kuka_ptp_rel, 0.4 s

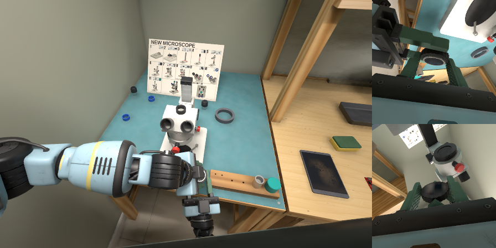R joints 22 17 -68 87 -106 -75 -55, 402 -74 108, 92 -2 38, -4 99 15, 54. L joints 85 18 -100 112 39 -58 -170, 391 -77 125, 33 -47 -82, 92 -2 38, 54. Torso joints 485. Base. Head -6 47. Camera 135 -8 647, 68 -7 -73, -10 -99 0

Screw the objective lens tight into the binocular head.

R: PTP_REL {A1 0.02, A2 0.02, A3 0.02, A4 0.10, A5 -0.01, A6 0.02, A7 -0.06}
R: GRIP(45.2)
L: PTP_REL {A1 0.83, A2 0.24, A3 -0.39, A4 0.78, A5 0.23, A6 -0.09, A7 0.69}
L: GRIP(72.0)
